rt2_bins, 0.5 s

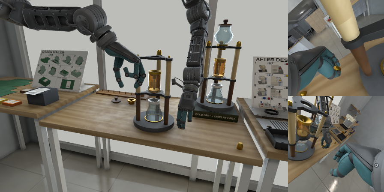R 324 -70 997, 0 0 -100, 42 91 0, 33, tips 15 23 124, 23 71 126, 6 71 126, -10 40 66. L 335 162 798, 4 -5 -100, -69 72 -6, 14, tips 15 -31 124, 24 -59 125, 6 -61 126, -10 -40 61. Base. Camera 859 -290 1146, -84 44 -32, 46 89 1

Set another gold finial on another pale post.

0 128 128 128 128 128 128 166 128 128 128 128 128 128 128 128 128 128 128 128 120 128 237 128 128 98 255 128 125 126 127 130 127 128 129 127 128 127 124 128 128 128
